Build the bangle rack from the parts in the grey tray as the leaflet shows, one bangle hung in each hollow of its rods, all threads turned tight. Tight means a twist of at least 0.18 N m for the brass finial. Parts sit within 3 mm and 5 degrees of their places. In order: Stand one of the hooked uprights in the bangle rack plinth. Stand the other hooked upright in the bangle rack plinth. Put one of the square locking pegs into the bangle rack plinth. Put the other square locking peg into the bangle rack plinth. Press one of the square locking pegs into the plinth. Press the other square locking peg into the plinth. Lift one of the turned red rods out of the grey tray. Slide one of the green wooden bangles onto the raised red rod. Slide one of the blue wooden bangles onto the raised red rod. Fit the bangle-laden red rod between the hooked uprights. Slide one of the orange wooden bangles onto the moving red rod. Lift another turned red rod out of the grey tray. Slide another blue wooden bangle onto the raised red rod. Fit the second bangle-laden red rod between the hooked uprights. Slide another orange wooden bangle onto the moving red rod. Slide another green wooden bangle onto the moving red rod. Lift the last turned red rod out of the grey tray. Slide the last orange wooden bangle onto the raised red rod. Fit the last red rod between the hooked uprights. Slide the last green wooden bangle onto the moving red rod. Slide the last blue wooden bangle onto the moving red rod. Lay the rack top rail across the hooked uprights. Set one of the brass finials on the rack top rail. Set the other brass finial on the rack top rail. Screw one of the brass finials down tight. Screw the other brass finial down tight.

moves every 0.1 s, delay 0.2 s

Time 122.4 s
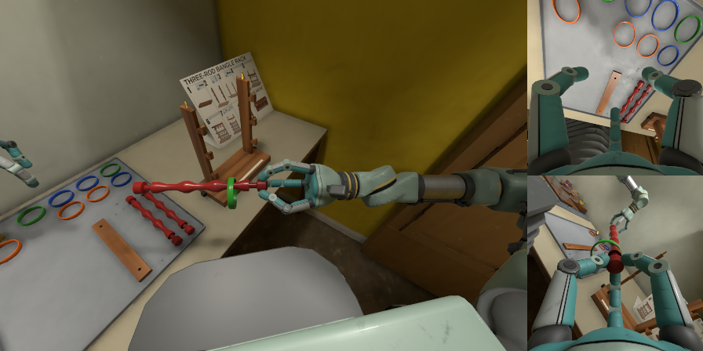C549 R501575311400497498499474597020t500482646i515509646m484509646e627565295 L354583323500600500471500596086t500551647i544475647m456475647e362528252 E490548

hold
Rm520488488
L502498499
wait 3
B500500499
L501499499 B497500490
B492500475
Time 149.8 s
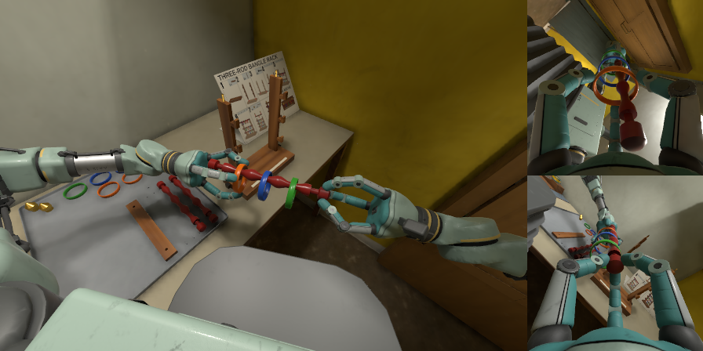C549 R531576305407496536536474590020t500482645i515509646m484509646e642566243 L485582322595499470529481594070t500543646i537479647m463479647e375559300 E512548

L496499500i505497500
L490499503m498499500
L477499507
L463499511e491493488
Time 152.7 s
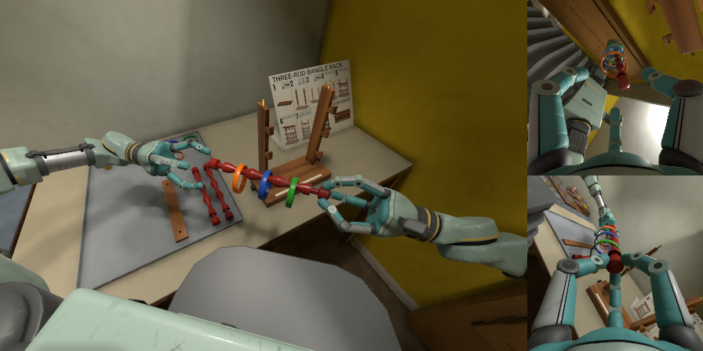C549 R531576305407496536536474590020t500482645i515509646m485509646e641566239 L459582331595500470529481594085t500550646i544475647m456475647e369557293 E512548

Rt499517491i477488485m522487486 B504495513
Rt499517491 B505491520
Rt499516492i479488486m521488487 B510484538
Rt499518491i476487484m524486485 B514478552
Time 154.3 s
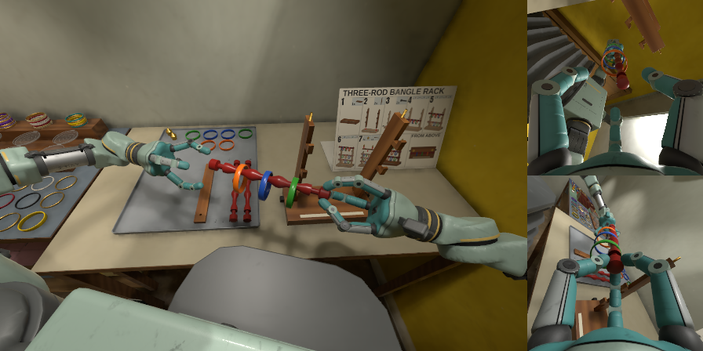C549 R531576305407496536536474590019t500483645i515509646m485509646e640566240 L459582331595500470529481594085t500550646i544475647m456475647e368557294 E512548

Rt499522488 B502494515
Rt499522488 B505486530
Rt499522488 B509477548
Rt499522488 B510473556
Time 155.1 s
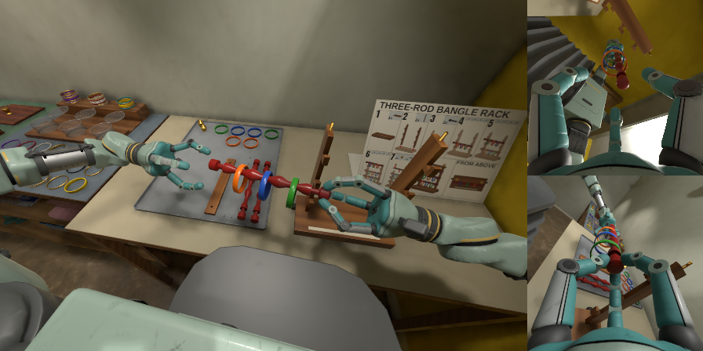C549 R531576305407496536536474590019t500483645i515509646m485509646e640565240 L459582331595500470529481594085t500550646i544475647m456475647e367557294 E512548

Rt499522488
Rt499522488
Rt499522488
Rt499522488
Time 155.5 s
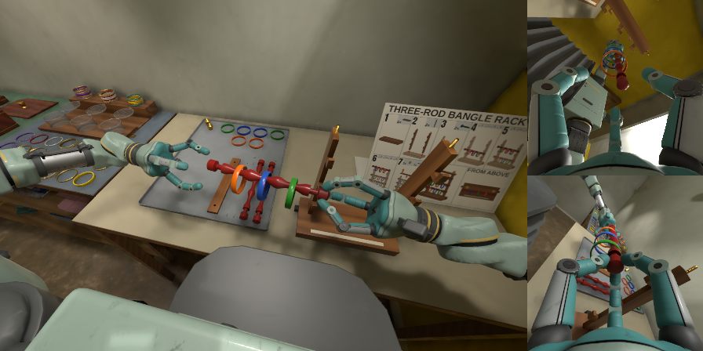C549 R531576305407496536536474590019t500483645i515509646m485509646e642566243 L459582330595499470529481594085t500550646i544475647m456475647e369557291 E512548

Rt499522488
Rt499522488
Rt499522488
Rt499522488
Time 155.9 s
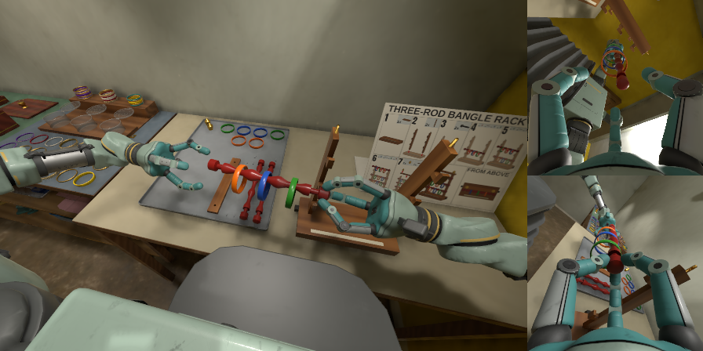C549 R531576305407496536536474590019t500483645i515509646m485509646e642566243 L459582330595499470529481594085t500550646i544475647m456475647e369557291 E512548

Rt499522488
Rt499522488
Rt499522488
R502500498t499516492i476488484m523486485
R505502497t499515493i478489486m521487487
R510505495t499515493
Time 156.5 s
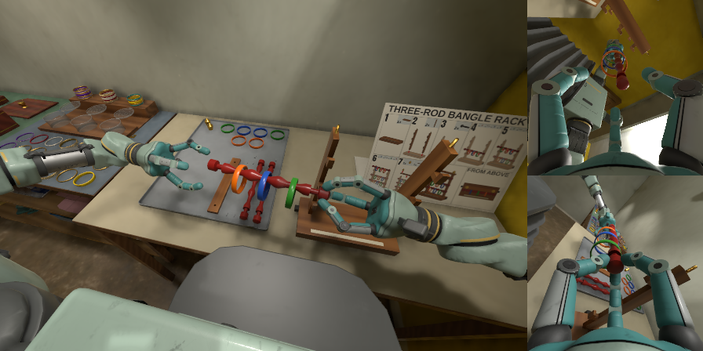C549 R531576305407496536536474590019t500483645i515509646m485509646e642566243 L459582330595499470529481594085t500550646i544475647m456475647e369557291 E512548

R516508494t499515493
R522512492500499500500t499515492
R529517490t499516492
R534520488t499516492i479489486
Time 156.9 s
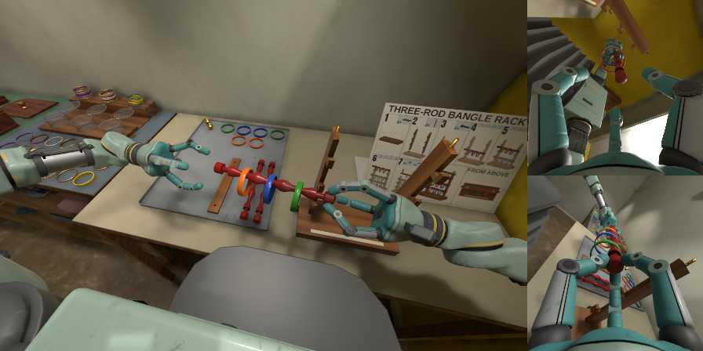C549 R535578303407496536536474590020t500482646i515509646m484509646e643565240 L459582330595499470529481594085t500550646i544475647m456475647e369557291 E512548

R537522487500499500500t499516492
R538523486t499516492
R539523486500498500500t499515492
R539522487t499516492
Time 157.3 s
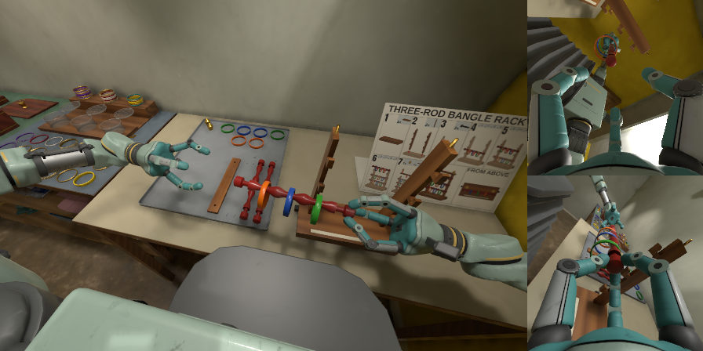C549 R547586300406496535535474590020t500482646i515509646m485509646e644562230 L459582330595499470529481594085t500550646i544475647m456475647e369557291 E512548

R539521489500498501500t499516492
R539519491500497501500t499517492i477488485m522487486
R540516492t499517492
R540514493500496500500t499517492
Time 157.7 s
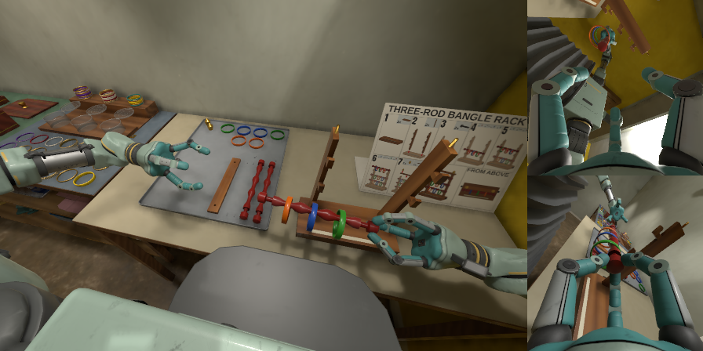C549 R561594296406496533533474591020t500482645i515509646m485509646e645561222 L459582331595499470529481594085t500550646i544475647m456475647e369557291 E512548

R540513494501496500500t499517492
R538512496501496501500t499518491i476487484m524486485
R536511498500496501500t499520489i474485481m526484482
R532510502500496501500t499521488i472485479m528484480
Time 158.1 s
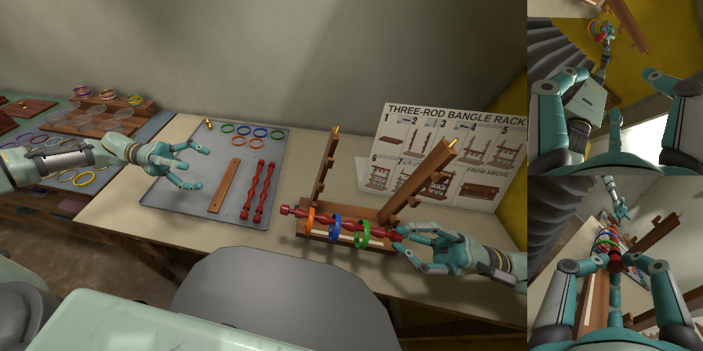C549 R576600293404496529529474592020t500482646i515509646m485509646e645561220 L459582331595499470529481594085t500550646i544475647m456475647e369557292 E512548

R528508506t499523487i471484478m529483479
R522507510t499520489i474486481m526484482
R516505514500499500500t499515493i479489487m521487488
R510504516t499515493
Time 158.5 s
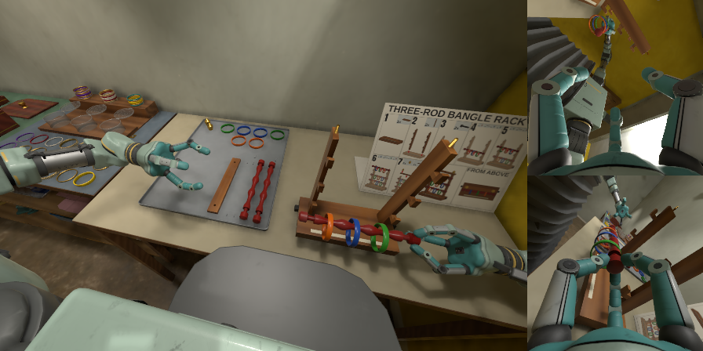C549 R587604294403496525525474593019t500482645i515509646m485509646e645562223 L459582331595499470529481594085t500550646i544475647m456475647e369557291 E512548

R506502516t499515492i479488486
R503501513t499516492
R502500509t499516492m521488487
R501500505t499516492
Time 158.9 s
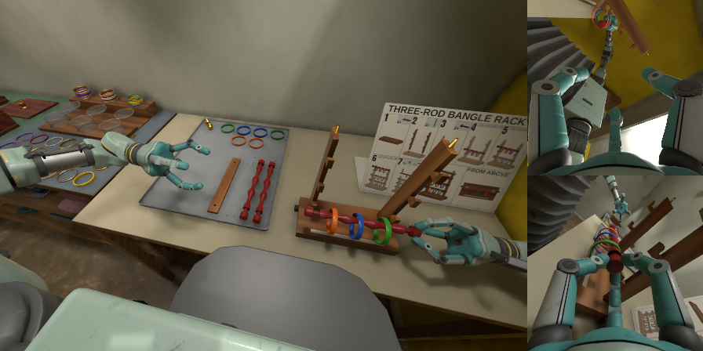C549 R591605300403496524524474594020t500482646i515509646m484509646e644565229 L459582330595499470529481594085t500550646i544475647m456475647e369557291 E512548

R500499502t499516492
Rt499516492
Rt499516492
Rt499516492
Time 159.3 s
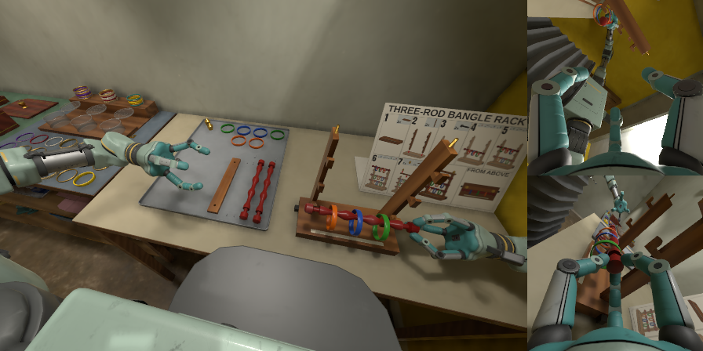C549 R591606302403496524524474594020t500482646i515509646m484509646e644566231 L459582330595499470529481594085t500550646i544475647m456475647e369557291 E512548

Rt499516492
Rt499516492
Rt499516492
R500498499501499501500t499516492
R500498500t499516492e499501507
R500498503500498501500t499516492e499499512
R501498507t499516492e498501513
R501499511500499501500t499516492
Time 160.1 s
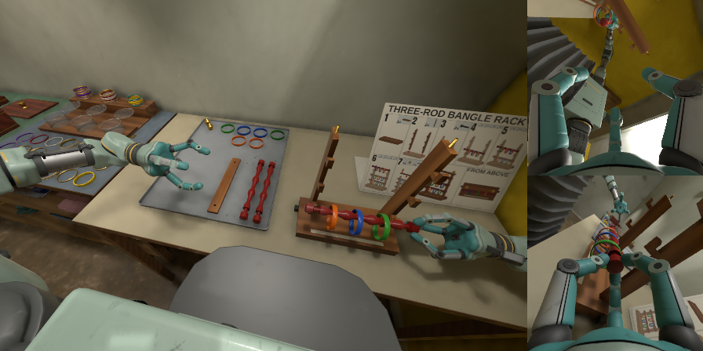C549 R591606302403495523524474594020t500482646i515509646m484509646e644566232 L459582330595499470529481594085t500550646i544475647m456475647e369557291 E512548

R502499513t499516492
R502499514t499516492
R503498515t499516492
R503499513t499516492
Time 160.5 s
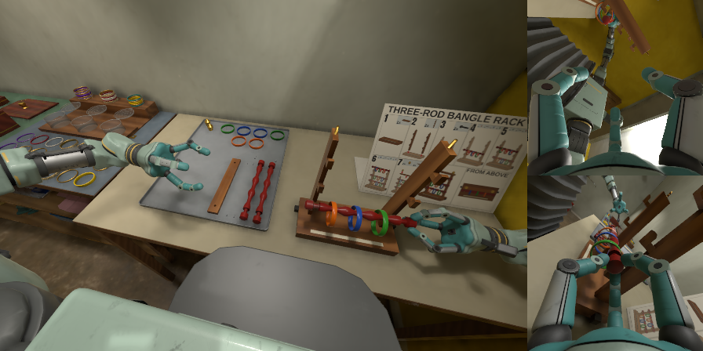C549 R592606306403495522523474594020t500482646i515509646m484509646e643567236 L459583330595499470529481594085t500550646i544475647m456475647e369557291 E512548

R502502511t499516492m521487487
R501504506t499516492
R500506503500501500500t499516492
R499507500t499516492
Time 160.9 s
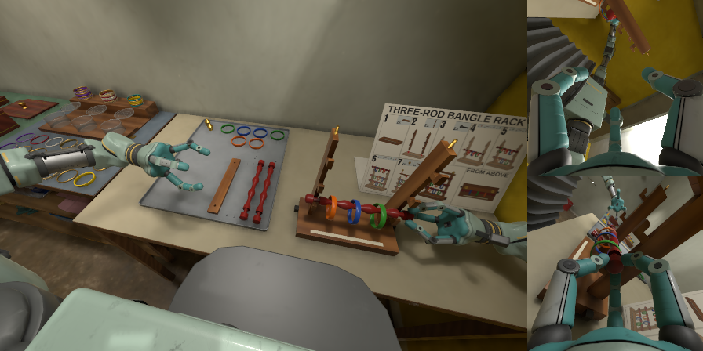C549 R593607311403494522523474594020t500482646i515509646m484509646e642569241 L459583330595499470529481594085t500550646i544475647m456475647e369557291 E512548

R500507499t499516492
R500507499t499516492
R500505499t499516492
R500503499t499516492
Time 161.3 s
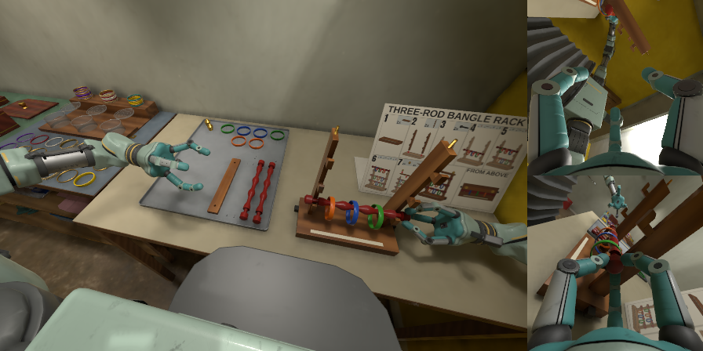C549 R593610312403495523523474594020t500482646i515509646m484509646e641570242 L459583330595499470529481594085t500550646i544475647m456475647e369557291 E512548

R500501499t499516492
Rt499516492
Rt499516492
Rt499516492
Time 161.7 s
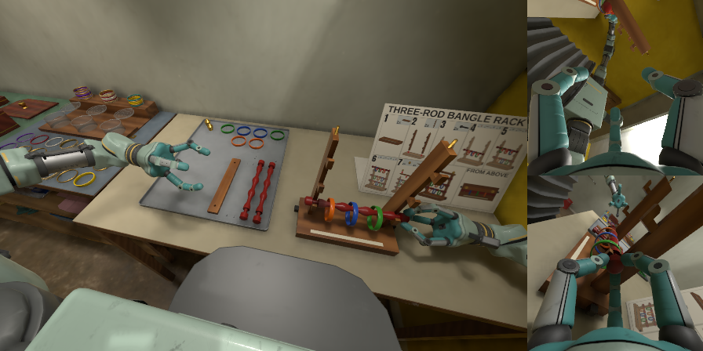C549 R593611312403495523523474594020t500482646i515509646m484509646e641571243 L459583330595499470529481594085t500550646i544475647m456475647e369557291 E512548

Rt499516492
Rt499516492
Rt499516492
Rt499516492i479489487
Rt499516492
R499499499t499516492
Rt499516492
Rt499516492
Rt499516492
Rt499516492
Rt499516492
Rt499508496i489494494m511493494 Lt500491500i493504500m507504500
Rt500499500i499500500m501500500 Lt500488500i490506500m510506500
Rt500499500i501501500m499501500 Lt500488500i490506500m510506500
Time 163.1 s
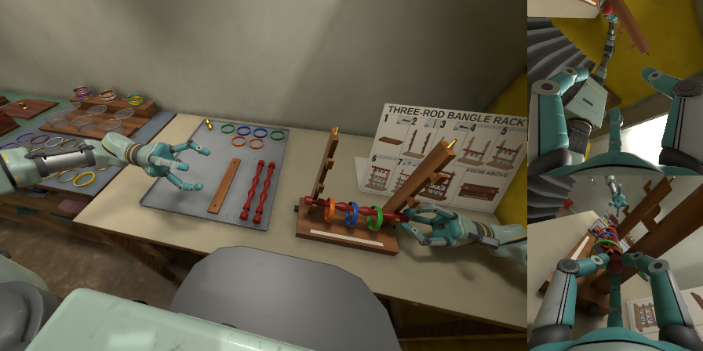C549 R593611312403495523523474594020t500482646i515509646m484509646e641571243 L459583330595499470529481594085t500550646i544475647m456475647e369557291 E512548

Rt500498500i502501500m498501500 Lt500488500i489506500m510506500
Rt500497500i502502500m497501500 Lt500499500i498501500m502501500
Rt500492500i506504500m492504500 Lt500496499i494503498m506504498
Ri506504500 Lt500497500i497502500m503502500
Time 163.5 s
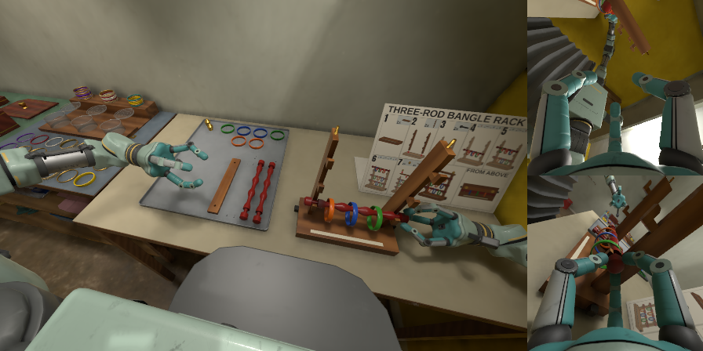C549 R593611312403495523523474594025t500479646i518510646m483510646e641571243 L459583330595499470529481594056t500534646i532482647m468482647e369557291 E512548

Li496502500m504502500
R502499498i503501500 L496499501501500502500t500497501i497502501m503501501
R506499497 L488501505503499507500t500497499i496502499m504502499
R514499495501500499500 L475503513507498514500t500499500i498501500m501501500
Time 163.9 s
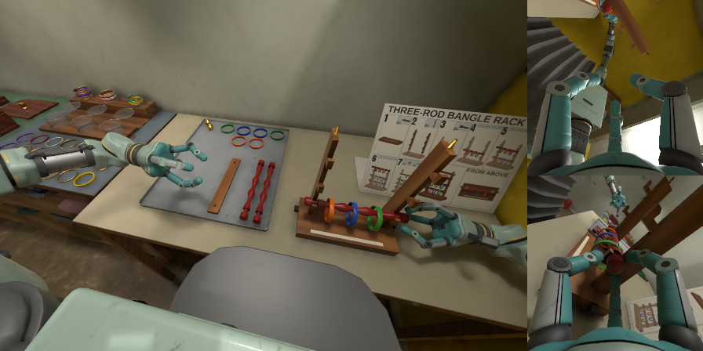C549 R593611312403494523524475594040t500472646i524514646m476514646e641571243 L459583330595500470529481594048t500532646i528484646m472484646e369557291 E512548

R522499492501499498500t500499501 L461505521512497523500
R528497486503496493500 L450507527515496530500
R530495478505492485500 L442509531517495535500
R528492469509487475500 L439510533518494537500
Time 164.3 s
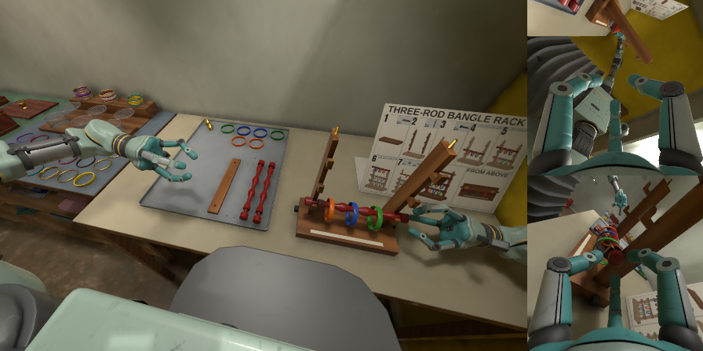C549 R599612310403496522522473594041t500471646i525514646m475514646e641571242 L449585336594521474531478592044t500530646i526485646m474485646e367555289 E512548

R525489460512482466500 L438510534518494538500
R523487454514478460500 L438510534518494539500
R522486450515476457500 L438511534519495539500
R521486449516476456500 L439512534519495539500
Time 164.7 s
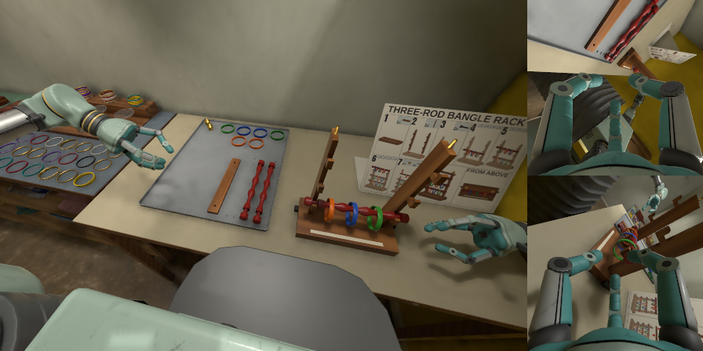C549 R608610298404525507496460591042t500471647i525514646m475514646e643564237 L427590348576564489535473589044t500530646i526485647m474485646e366550286 E512548

R520487449516476456500 L439513534519495539500
R520487450516476455500 L440513534518495539500
R520488450515476455500 L440513533518495539500
R519488450515476456500e490505446 L442513533518495538500e502496503
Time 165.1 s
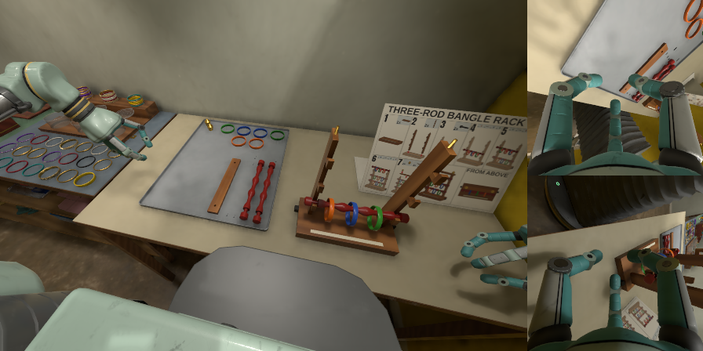C549 R617607280431572492448459575042t500471647i525514646m475514646e645553219 L404596362538592511543471586044t500530646i526485647m474485646e366547286 E512548

R518489452514477459500 L444513531518495537500
R515491459512481465500 L453512527515496532500
R511493469509486473500 L466509520512498524500
R507496481505491483500 L480506513507499515500
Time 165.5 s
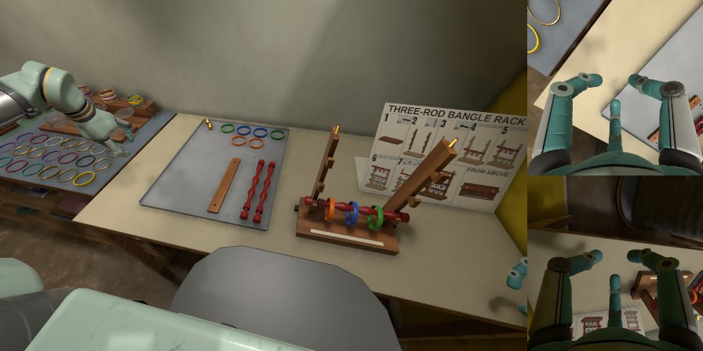C549 R625603263479598495414484549042t500471647i525514646m475514646e642553198 L381600374493594533549474583044t500530646i526485647m474485646e366546287 E512548

L491503506504500508500
R501499496
hold
R500499498500500500500
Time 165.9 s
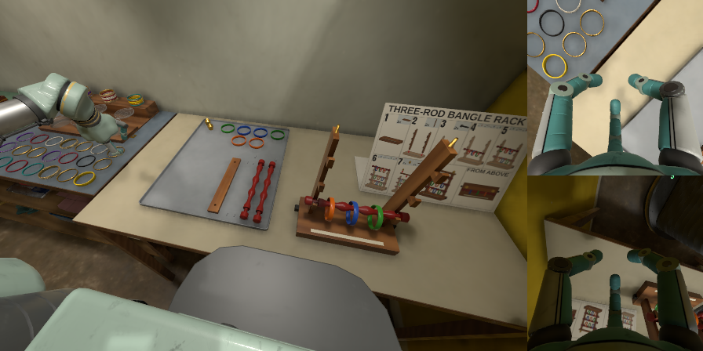C549 R628602257500600500408500539042t500471647i525514646m475514646e638554188 L374602379476588541552476582044t500530646i526485647m474485646e367546288 E512548

hold
hold
hold
L499499499
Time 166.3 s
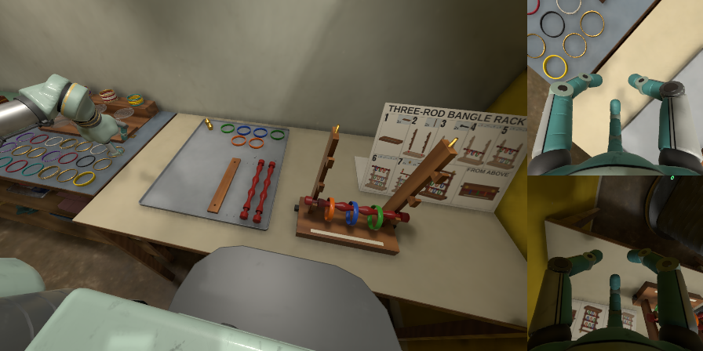C549 R628602256500600500408500539042t500471647i525514646m475514646e638554187 L374602379476588541553476582044t500530646i526485647m474485646e367546288 E512548

hold
L499499499
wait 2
B499503495
B498511481
B496521463
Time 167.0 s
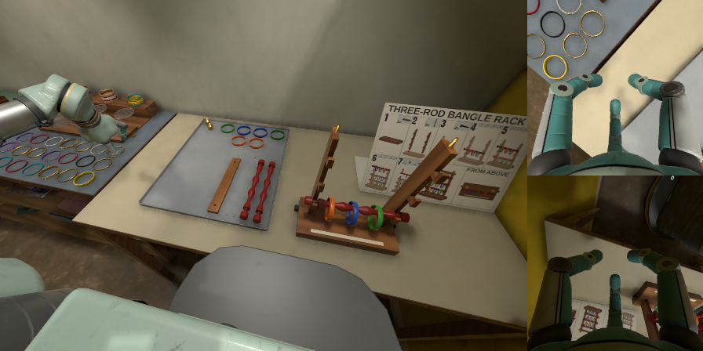C549 R628602256500600500408500539042t500471647i525514646m475514646e638554187 L373602379476588541552476582044t500530646i526485647m474485646e367547288 E512548

B495528451
B494528451
B495522462
B497512479
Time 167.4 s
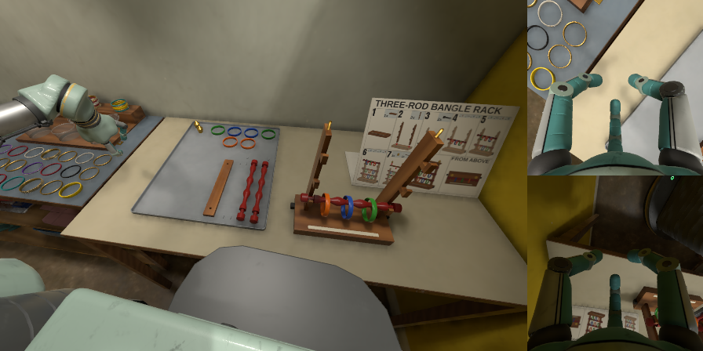C549 R627602256499600500408499539042t500471647i525514646m475514646e637554187 L373602379476588541553476582044t500530646i526485647m474485646e365547288 E512548

B498507486
B496511476
L502497499500500500500 B492520459
B490526450
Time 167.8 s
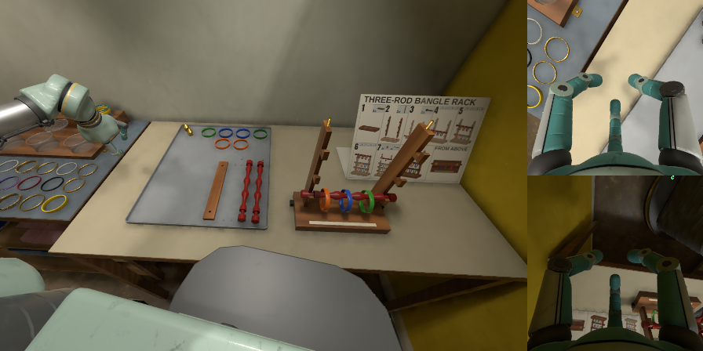C549 R629602256500600500408500539042t500471647i525514646m475514646e639554187 L374603379476588541552476582044t500530646i526485647m474485646e368546288 E512548

B490526453
B492519467
B496510483
R506503502 B497507485
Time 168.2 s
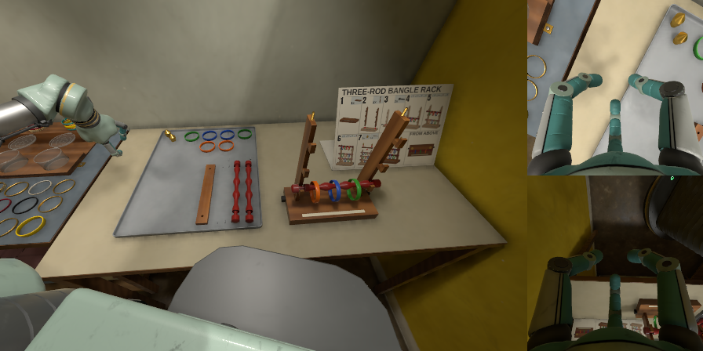C548 R628602256500600500408500539042t500471647i525514646m475514646e638554188 L373602379476588541552476582044t500530646i526485647m474485646e367547288 E512548

B493514471
B489522456
B487526451
B488523458
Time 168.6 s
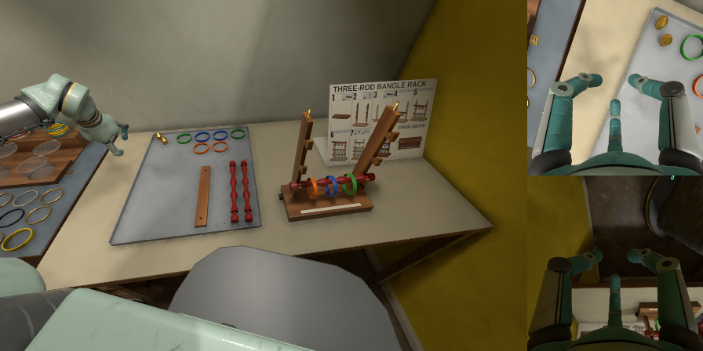C549 R628603256499600500408499539042t500471647i525514646m475514646e636554187 L373602379476588540553477582044t500530646i526485647m474485646e365546287 E512548

B492514474
B496507486
L508497502 B495509481
L506496500 B491517464
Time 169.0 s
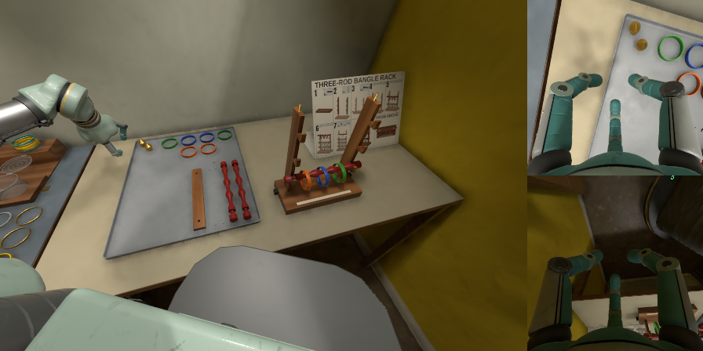C548 R629601257501600501408500539042t500471647i525514646m475514646e641554188 L374603380477588541552476582044t500530646i526485647m474485646e369547289 E512548

B487524452
B485525452
B488519463
B493510481
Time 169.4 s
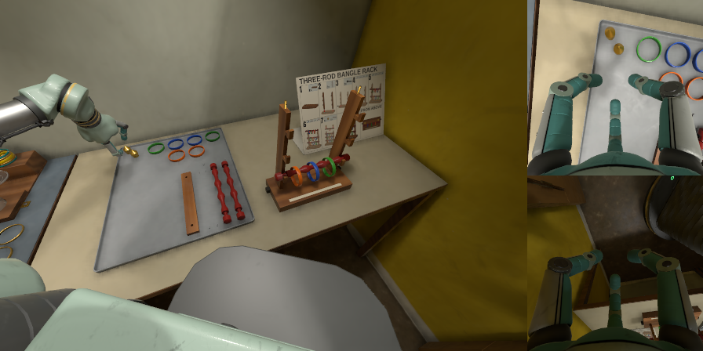C549 R627603256499600500408499539042t500471647i525514646m475514646e636554186 L372602379476588540553477582044t500530646i526485647m474485646e364546287 E512548

B496507486
B494512474
B490520456
B488525449
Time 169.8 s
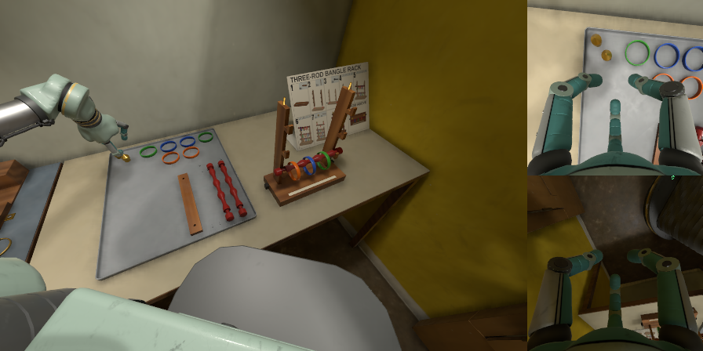C548 R629602257500600500408500539042t500471647i525514646m475514646e639554188 L374603379476588540552477582044t500530646i526485647m474485646e368546289 E512548

B488523454
B491516468
hold
hold
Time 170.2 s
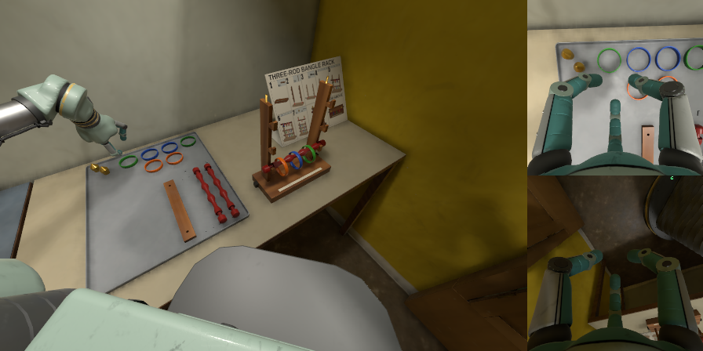C548 R628602256500600501408500539042t500471647i525514646m475514646e638554188 L373602379476588541552476582044t500530646i526485647m474485646e367547288 E512548

hold
hold
hold
hold
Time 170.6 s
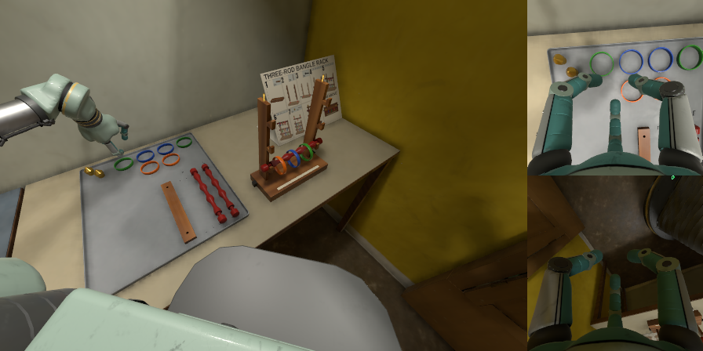C549 R628603257499600500408499539042t500471647i525514646m475514646e638554187 L374602379476588540553477582044t500530646i526485647m474485646e366546288 E512548

hold
hold
hold
hold
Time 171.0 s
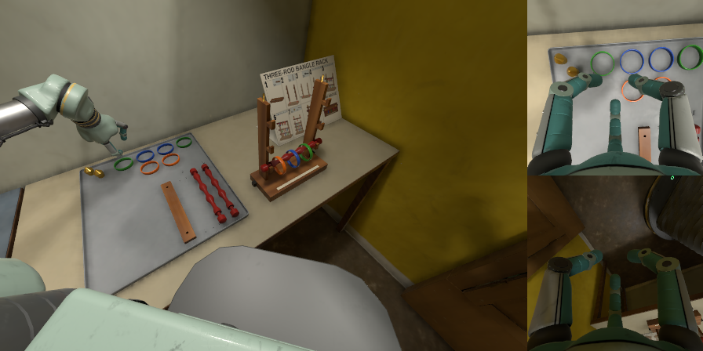C548 R628602256500600500408500539042t500471647i525514646m475514646e639554188 L373603379476588541552476582044t500530646i526485647m474485646e367547288 E512548

hold
hold
L492505504
L482514510500499500500
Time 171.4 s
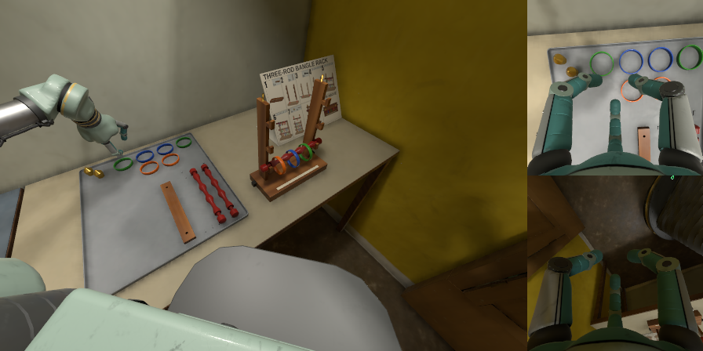C549 R628602256500600500408500539042t500471647i525514646m475514646e638554187 L373602379476588540552477582044t500530646i526485647m474485646e367546288 E512548

L468526519500498500500
L459534525500497500500
L460532524501497500500
L468525518
